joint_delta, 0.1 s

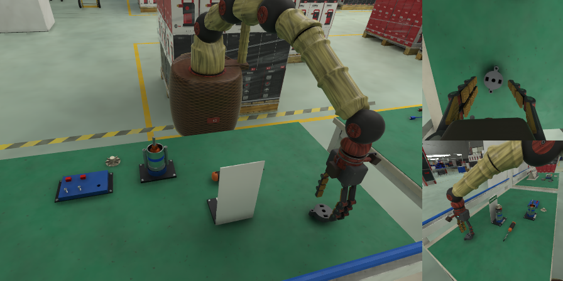R joints -16 59 15 46 0 60 103, 805 217 62, 0 0 -100, -100 -4 0, 78. Torso joints 244. Base. Camera 1233 -266 677, -77 20 -60, 22 98 4

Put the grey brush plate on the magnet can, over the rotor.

R501496502504500497499500 B500500500
